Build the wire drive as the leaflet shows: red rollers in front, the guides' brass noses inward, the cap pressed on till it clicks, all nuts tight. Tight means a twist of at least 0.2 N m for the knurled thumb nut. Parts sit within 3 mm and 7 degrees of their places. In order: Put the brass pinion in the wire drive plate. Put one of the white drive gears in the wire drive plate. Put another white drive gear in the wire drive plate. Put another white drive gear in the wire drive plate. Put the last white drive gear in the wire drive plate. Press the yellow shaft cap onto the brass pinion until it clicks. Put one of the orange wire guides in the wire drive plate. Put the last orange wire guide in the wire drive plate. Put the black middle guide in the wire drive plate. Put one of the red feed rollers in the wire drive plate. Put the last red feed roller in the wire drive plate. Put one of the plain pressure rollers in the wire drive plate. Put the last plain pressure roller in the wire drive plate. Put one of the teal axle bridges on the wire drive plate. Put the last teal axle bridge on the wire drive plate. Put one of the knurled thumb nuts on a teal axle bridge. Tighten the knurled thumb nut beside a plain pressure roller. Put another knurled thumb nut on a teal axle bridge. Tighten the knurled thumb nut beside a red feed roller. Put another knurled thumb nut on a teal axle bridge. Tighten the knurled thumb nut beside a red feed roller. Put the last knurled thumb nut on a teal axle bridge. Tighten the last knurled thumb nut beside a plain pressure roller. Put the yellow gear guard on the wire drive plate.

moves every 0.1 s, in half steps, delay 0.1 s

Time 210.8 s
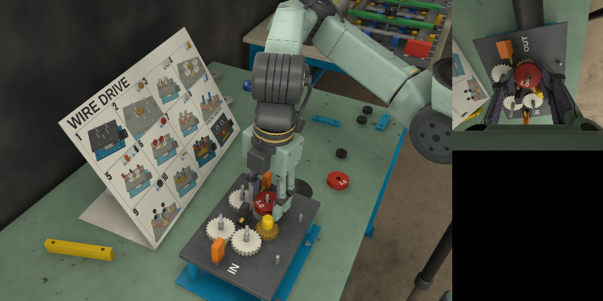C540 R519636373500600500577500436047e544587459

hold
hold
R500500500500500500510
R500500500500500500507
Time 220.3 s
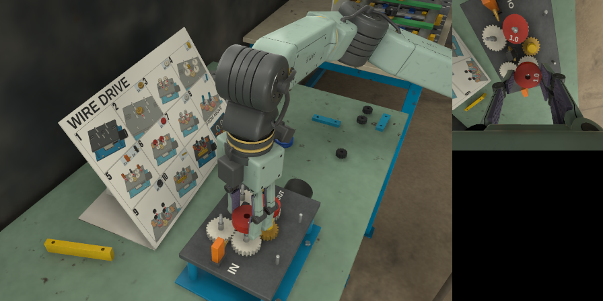C540 R509625356500600500567500426047e561582428

hold
hold
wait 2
R498498500
hold
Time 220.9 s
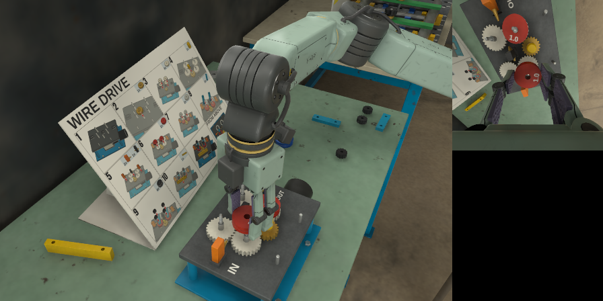C540 R509625356500600500567500426047e561582428

hold
hold
R502506500
R504514499
R502522500
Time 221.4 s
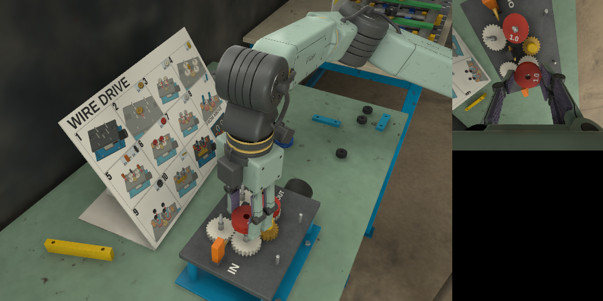C540 R509626356500600500567500426047e560583428

R500526500
R500526500
R500526500
R500522500
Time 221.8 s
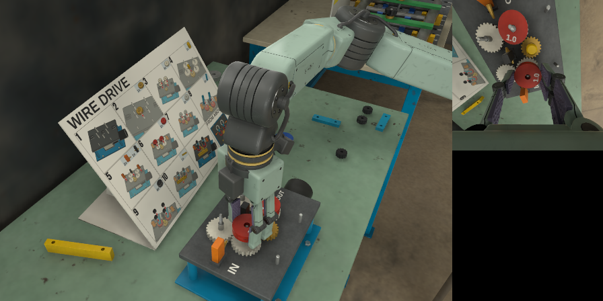C540 R509632356500600500567500426047e560585429

R500518500
R500516502
R500516502
R500510500
